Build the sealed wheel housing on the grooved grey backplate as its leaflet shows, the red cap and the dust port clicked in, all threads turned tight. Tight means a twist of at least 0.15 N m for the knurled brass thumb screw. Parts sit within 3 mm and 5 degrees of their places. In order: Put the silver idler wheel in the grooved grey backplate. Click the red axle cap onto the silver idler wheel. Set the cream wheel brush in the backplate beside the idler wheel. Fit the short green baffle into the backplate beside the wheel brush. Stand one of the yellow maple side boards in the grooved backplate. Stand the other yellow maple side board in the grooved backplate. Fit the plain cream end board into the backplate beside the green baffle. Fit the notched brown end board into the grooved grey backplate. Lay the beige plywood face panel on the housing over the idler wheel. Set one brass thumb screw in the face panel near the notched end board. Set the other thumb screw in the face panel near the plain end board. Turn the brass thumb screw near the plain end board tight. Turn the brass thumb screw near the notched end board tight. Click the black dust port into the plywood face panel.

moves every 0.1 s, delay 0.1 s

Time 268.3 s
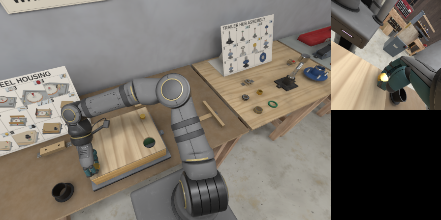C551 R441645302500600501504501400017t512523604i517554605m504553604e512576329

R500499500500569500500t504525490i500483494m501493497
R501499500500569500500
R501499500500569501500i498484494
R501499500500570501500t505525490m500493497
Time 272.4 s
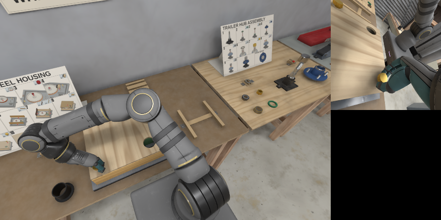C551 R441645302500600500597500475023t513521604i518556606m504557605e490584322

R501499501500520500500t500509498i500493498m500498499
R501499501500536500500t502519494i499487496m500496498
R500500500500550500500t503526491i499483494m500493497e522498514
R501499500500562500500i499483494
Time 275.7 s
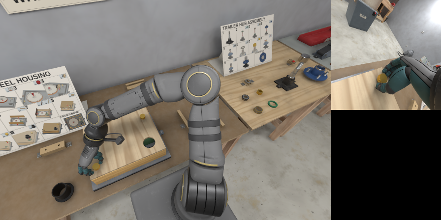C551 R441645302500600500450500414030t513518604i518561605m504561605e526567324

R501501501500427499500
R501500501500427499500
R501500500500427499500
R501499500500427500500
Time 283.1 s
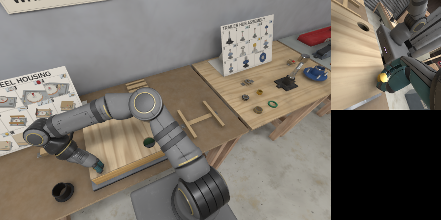C551 R441645302500600500590500456021t512521604i518555605m504554605e492585324

R501499501500562500500t502515496i499491497m500496498
R501499500500567500500t502516495i500490496m500496498
R501499500499569500500t503517495i500489497m500495499
R501499500499569500500t503520493i499488496m500495498
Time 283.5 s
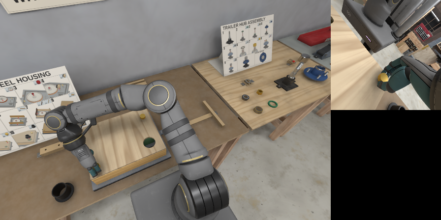C551 R441646302500600501546501411018t512523604i518554605m503553604e501583328

R501499500499570500500t504522492i499487495m500494498e555474500
R501499500499570500500t504524491i499486494
R501499500499570500500t504525490i499483494m501491497
R501499500499569500500i498484494
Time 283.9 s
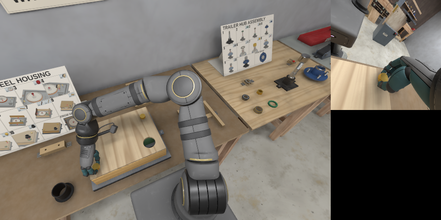C551 R441645302500600501473501404017t511524604i519553604m503552604e517575329

R501499500500569500500
R501499500500569500500
R501499500500570501500
R501499501500566501500t506526490
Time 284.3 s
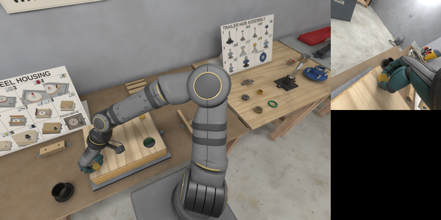C551 R441645302501600500415501447017t511524604i517553605m503552605e529561318

R501500501500549501500
Rt506525491i500484494
R501500500500512500500
Rt505523492i499484495
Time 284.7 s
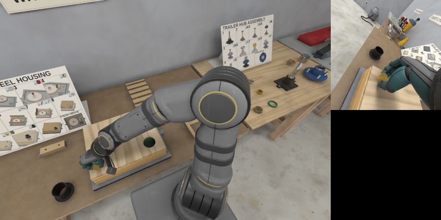C551 R441645302500600500400500495016t512524604i518554605m503553605e528549298

hold
Rt504521493i499485495m500492497
Rt503516495i499489496m500494498
R501500500500498500500t501505499i500496499m500498499
R501500500500496500500t500499500i500501500m501500500
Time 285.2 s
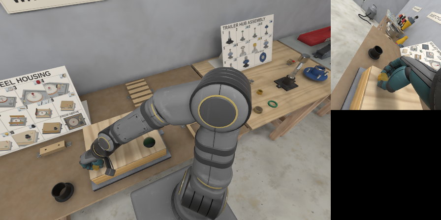C551 R441645302500600500400500498017t512524604i518554605m503553605e527549296

R501500500500491500500t500499500i500501500m501501500
R501499500500484500500t500498500i500501500m500502500
R500499500500467500500t500498500i500502500m500502500
R500499500500450500500t500495500i500505500m500506500
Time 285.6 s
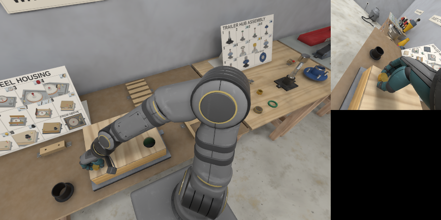C551 R441645302500600500400500490021t512522604i518557606m504555605e528550300

R500500501500437500500m500506500e499547571
R501501502500431500500t501498500i499502500m500504500
R501501502500428500500
R501501501500427500500
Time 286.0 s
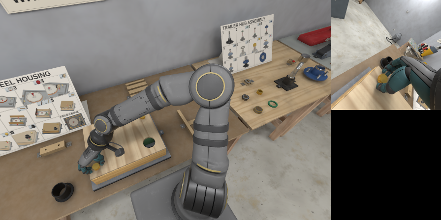C551 R441645302500600500422500438031t512518604i518561606m503561606e529562319

R501501501500427500500
R501501501500427500500
R501500501500428499500
R501500501500428499500
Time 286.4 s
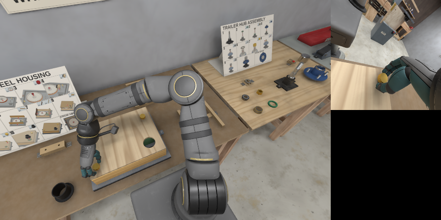C551 R441646302499600500489500401030t513518604i517561606m503561606e516577330

R501499500501428499500
R501499500500427500500
R501498500501427500500
R501498500500431500500
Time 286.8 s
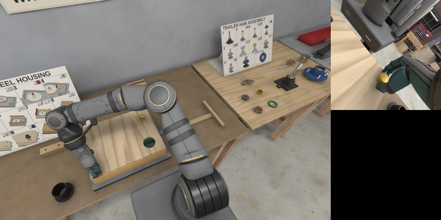C551 R441646302500600500561500421030t513518604i517561606m503561606e500584328

R501497500501449499500
R501498500500470499500
hold
R501499500500496500500
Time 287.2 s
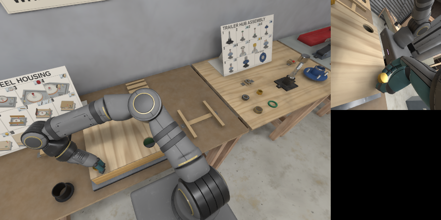C551 R441646302500600500596500471030t513518604i517561606m503561606e491586323

hold
hold
R501499500500501501500t500503500i500496500m500497500
R501499501500503500500t500505500i500494500m500494500
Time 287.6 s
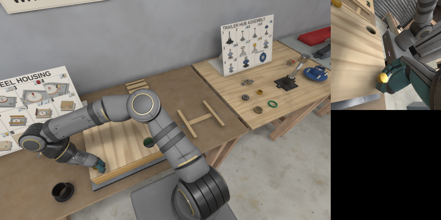C551 R441646302500600500597500474030t513518604i517561606m503561606e490586323

R501499501500504500500t500505500i500494500
R501500501500506500500t500504500i500495500m500494500
R501500500500511500500t501504499i500496499m500499499e504503505
R501500500500520500500t502514496i500490496m500497498
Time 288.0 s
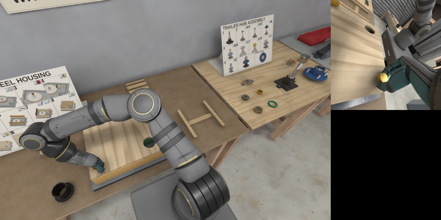C551 R441645302500600500596500471021t512521605i517555606m503555606e491585323

R501500500500536500500t503524492i500484494m500494497
R501500501500551500500t503526490i499483493m500493497
R501499501500562500500t504526490i499482493m500493498
R501499501500567500500
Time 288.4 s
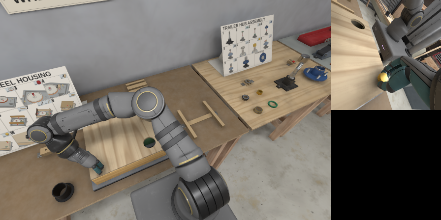C551 R441646302500600500583500444017t511524604i518554605m503552604e494586326

R501499500500569500500t506525490
R501499500499570500500e555479509
R502499500499570500500
R502499500499570500500t507524491i497483494m501495498
